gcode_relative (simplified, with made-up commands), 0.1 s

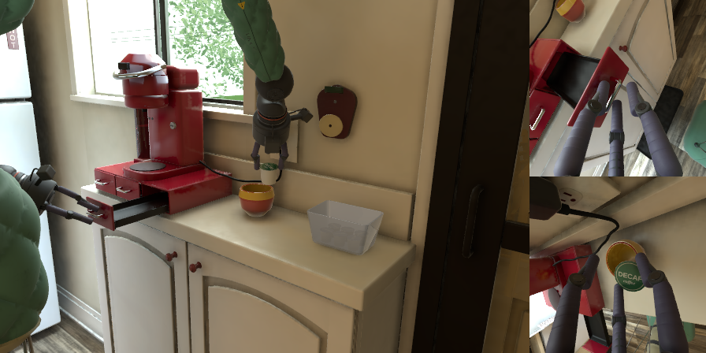R 693 -174 152, 46 41 -79, 28 -91 -30, 53. L 358 79 40, 67 -57 -47, -69 -71 -12, 27. Camera -91 -790 381, 75 60 -26, 63 -78 1

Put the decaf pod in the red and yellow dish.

T1 G91 G1 X2.4 Y10.0 Z-1.5 A-0.6 B0.1 C0.3 S50.2
T2 G91 G1 X0.0 Y0.0 Z0.0 A0.0 B0.0 C0.0 S26.9
